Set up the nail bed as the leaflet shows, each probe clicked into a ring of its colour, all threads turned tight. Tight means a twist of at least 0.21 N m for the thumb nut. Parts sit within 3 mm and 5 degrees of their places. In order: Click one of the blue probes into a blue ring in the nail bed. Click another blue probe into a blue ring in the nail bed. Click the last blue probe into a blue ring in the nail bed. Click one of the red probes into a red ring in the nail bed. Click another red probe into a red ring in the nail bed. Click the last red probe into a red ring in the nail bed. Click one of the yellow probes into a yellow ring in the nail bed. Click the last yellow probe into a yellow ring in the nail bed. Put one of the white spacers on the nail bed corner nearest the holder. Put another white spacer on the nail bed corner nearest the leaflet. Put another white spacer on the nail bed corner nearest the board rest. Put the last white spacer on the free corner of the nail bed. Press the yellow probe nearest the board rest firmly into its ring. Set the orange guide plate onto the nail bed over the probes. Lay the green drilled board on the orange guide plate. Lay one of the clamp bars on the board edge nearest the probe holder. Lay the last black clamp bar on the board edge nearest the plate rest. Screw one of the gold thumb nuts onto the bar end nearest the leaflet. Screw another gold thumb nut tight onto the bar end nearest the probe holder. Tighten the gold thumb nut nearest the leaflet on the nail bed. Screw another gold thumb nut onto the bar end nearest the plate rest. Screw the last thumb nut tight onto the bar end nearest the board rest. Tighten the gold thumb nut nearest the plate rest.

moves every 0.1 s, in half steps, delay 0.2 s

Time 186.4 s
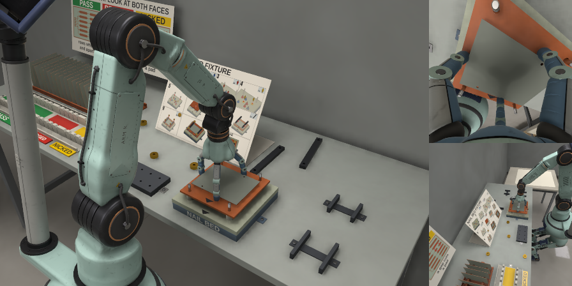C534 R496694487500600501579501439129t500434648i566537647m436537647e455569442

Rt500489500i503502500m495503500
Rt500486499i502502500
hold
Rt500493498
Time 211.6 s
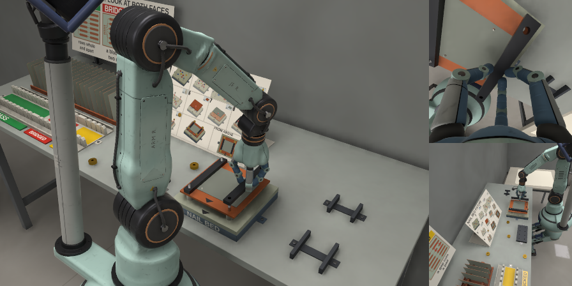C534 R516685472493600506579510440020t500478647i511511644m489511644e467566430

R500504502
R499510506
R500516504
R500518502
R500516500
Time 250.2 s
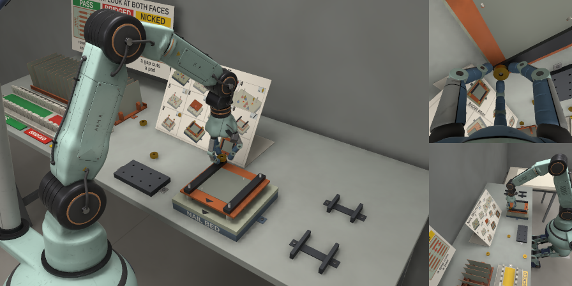C534 R498689510500600500401500511034t500475647i522512646m478512647e444576464

hold
hold
R500502498
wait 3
Rt500506500i496498500m506497500
hold
R500500500500502500500i496498500
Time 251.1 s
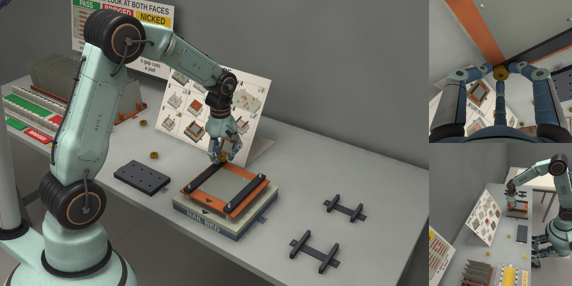C534 R498690510500600500401500511034t500475647i522512646m478512647e444576464

R500500500500504500500t500506500i496498500m501499499
R500500500500508500500t500504498i495497498m507496497
R500500500500520500500t500510495i487493493m515491492
R500500500500558500500t500512493i484491491m519489490
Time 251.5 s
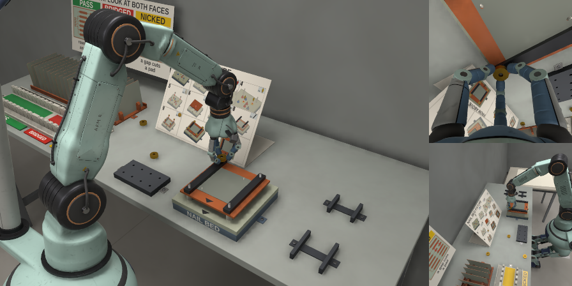C534 R498690510500600500401500512026t500481647i519511647m481511648e444576464

R500500500500594500500m517489491
R500500500500612500500t500513494i484492491m517489490
R500498500500616500500t500514493i482491490m519487489
R500498500500616500500t500516492i480490488m520486487
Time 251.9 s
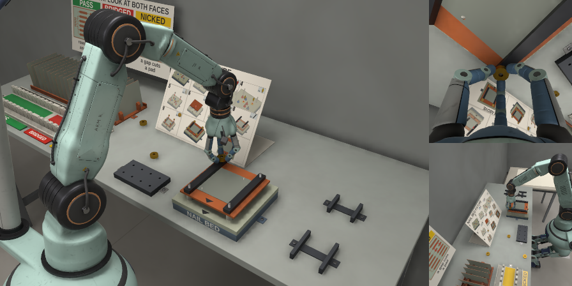C534 R498690510500600500414500550024t500482646i518510646m483511647e444576464

R500498500500618500500t500517492i479489488m521485487
R500498500500616498500
R502498500500616498500
R502498500502618500500
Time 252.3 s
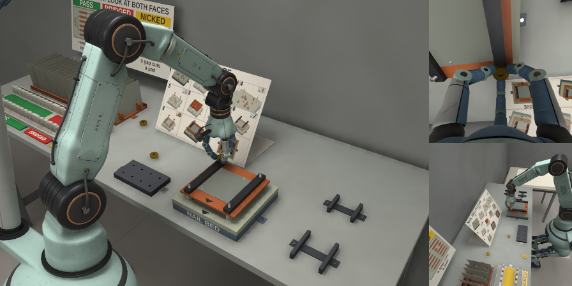C534 R498690510500600500484500599023t500482646i518510646m484511647e444576465

R502498500502616500500
R502498500500616500500
R502498500500618498500
R502498500500616498500
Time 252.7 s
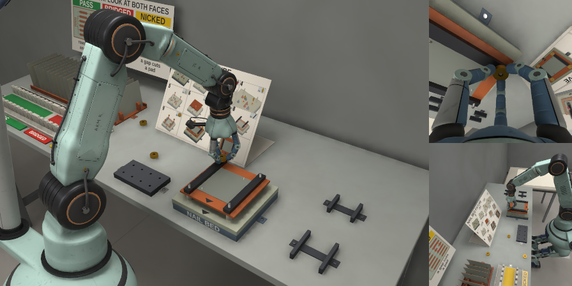C534 R498690510500600500564500577023t500481646i518509646m484510646e444576464

R502498500500616498500i478491488m519485488
R502498500502616500500
R502498500502616500500
R502498500500616498500
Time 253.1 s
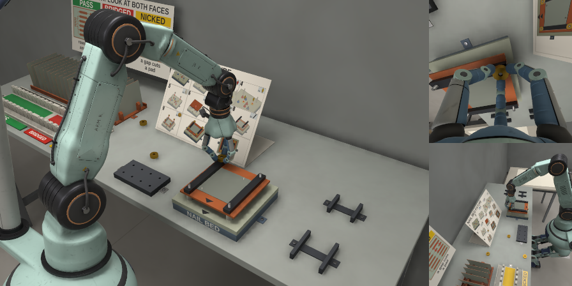C534 R498690510500600499600500500023t500481647i518509646m484510647e444576465

R502498500500618498500
R502498500500618498500t500518491i481489489m521486487
R502498498500618500500
R500498498500616500500
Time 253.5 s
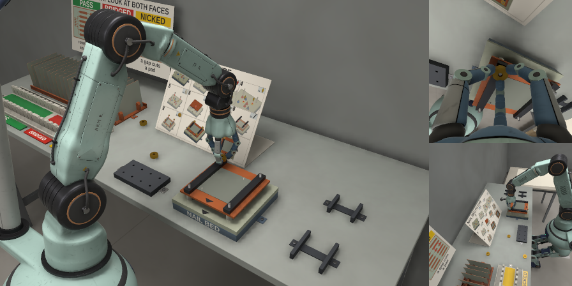C534 R498690510500600500565500424023t500481647i516510646m482509647e444576465

R500498500500614498500
R502498500500614498500
R502498500500610500500
R502498500500570500500
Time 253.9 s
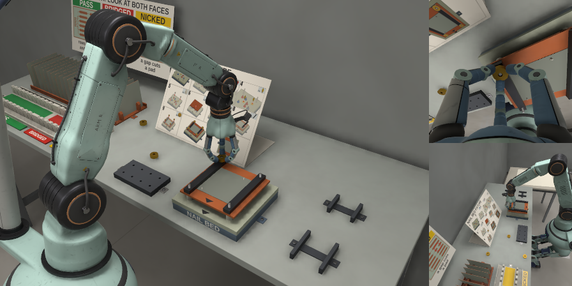C534 R498690510500600500484500401023t500481647i517510646m483509647e445576465

hold
R500498500500504498500
hold
hold
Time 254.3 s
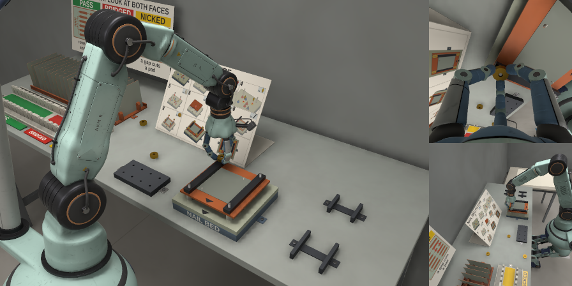C534 R498690510499600500437500423023t500482646i517510646m483510647e445576465

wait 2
Rt500509496i490494495m511492494
Rt500499500i499500500m501500500
Rt500498500i502501500m498501500
Rt500496500i503502500m497502500
Rt500491499i507504499m492504499
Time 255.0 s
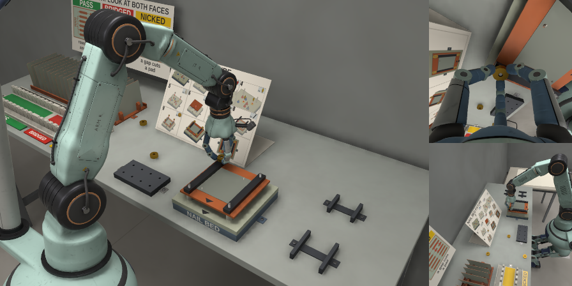C534 R498690510500600500436500423024t500481647i518510646m482510647e444576465

Rt500492500i507504500m492504499
Ri504503500m495503499
Rm499501500
R500496500
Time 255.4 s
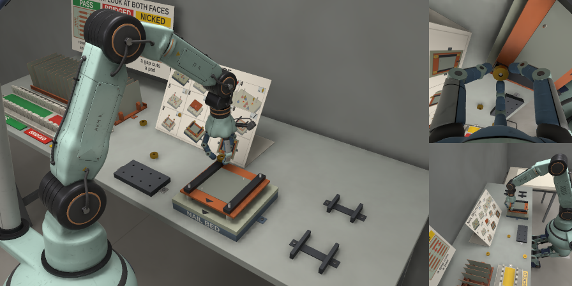C534 R498690510500600500436500423039t500473646i523514646m476514647e444576465

R500488500
R498472500500486500500
R496452501500462502500
R478456513500436502500
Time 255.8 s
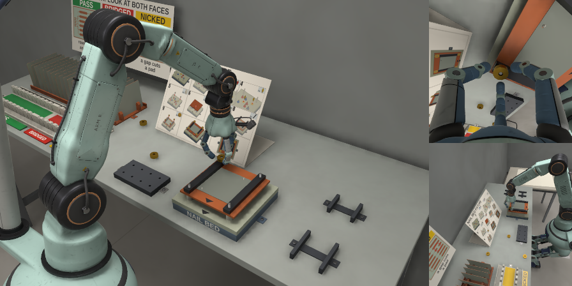C534 R498689510500600500436500423042t500471647i525515646m475515647e444576464

R454482529500414500500
R435508538500404500500
R426520545500400500500
R424526545500400500500
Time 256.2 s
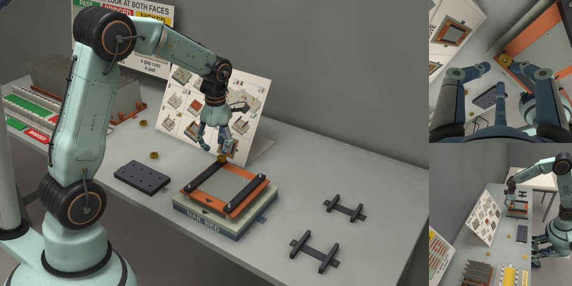C534 R493681513500600500476500403042t500471647i525515646m475515647e439574462

R422528547500400500500
R420530546500400502500
R420530546500400502500
R420530546500400502500
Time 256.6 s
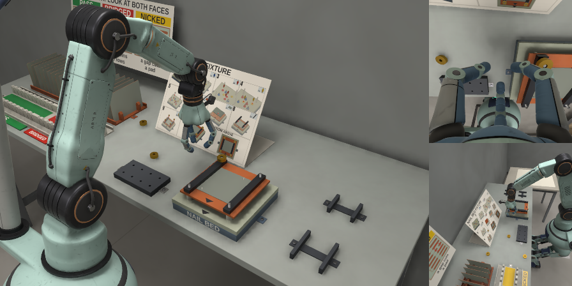C534 R477686523501600500550499413042t500471647i525515646m475515647e436574465

R419530548500400502500
R419530548502400502500
R422530547502400502500
R424528545500404502500
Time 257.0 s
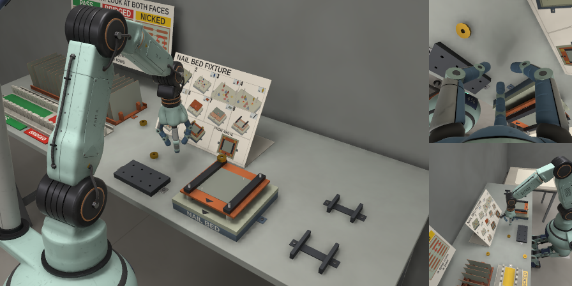C534 R459693534501600499596499472042t500471647i525515646m475515647e433576471

R428528543500408502500
R448530532502430502500
R476532515502462500500
R496524501
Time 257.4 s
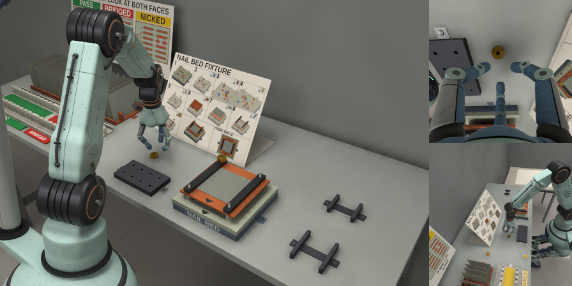C534 R442699544500600499591500542042t500471647i525515646m475515647e430579479

hold
R500502500500500502500
hold
hold
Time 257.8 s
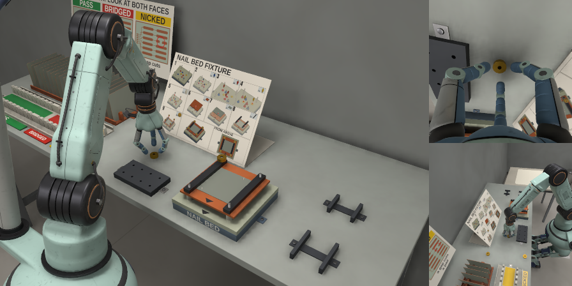C534 R439704545500600500582500557042t500471647i525515646m475515647e430581483

hold
hold
hold
R500506498500492500500
R500512498500482498500
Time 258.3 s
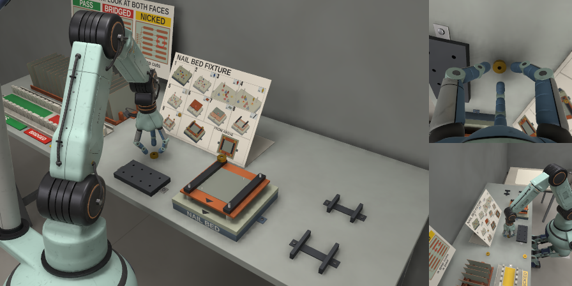C534 R439704545500600500582500557042t500471647i525515646m475515647e430582483

R500518498500474498500
R498522498500472500500
R500524498500480500500
R500522500
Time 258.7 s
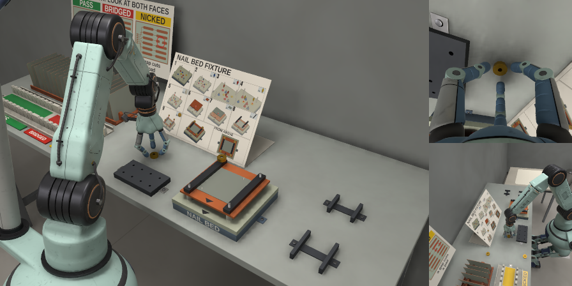C534 R439707545500600500573500569042t500471647i525515646m475515647e430582484

R500514500
hold
hold
Rt500505500i497497500m505497500
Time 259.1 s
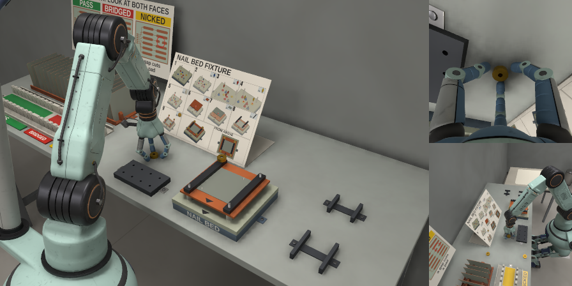C534 R439711545500600500569500573042t500471647i525515646m475515647e431584486

hold
Rt500505500
Rt500505500i496498500m505497500
Rt500505500m505497500
Rt500505500i496498500
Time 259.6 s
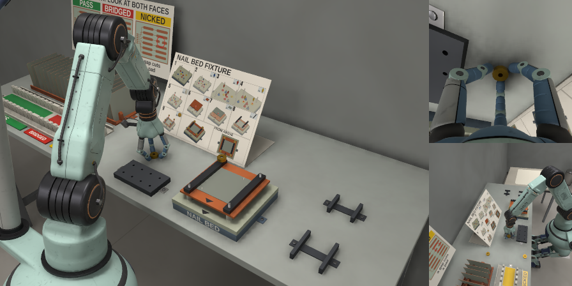C534 R439711545500600500569500573033t500476647i522512646m479512647e431584486

Rt500505500i496498500m505497500
R500500500t500504499i496498499m505497498
Rt500511495i486492493m515491492
Rt500519490i477487486m524486484
R500498500t500521488i474485483m527484481
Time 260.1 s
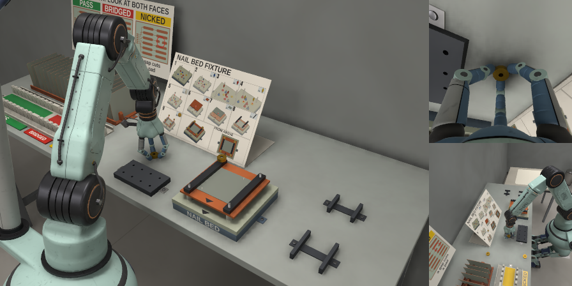C534 R439711545500600500569500573025t500480647i519511647m483510647e431584486

R502488496500494500500i475486484m526484482
R505476489500482500500m525484483
R521468462500454500500
R534466436500426500500
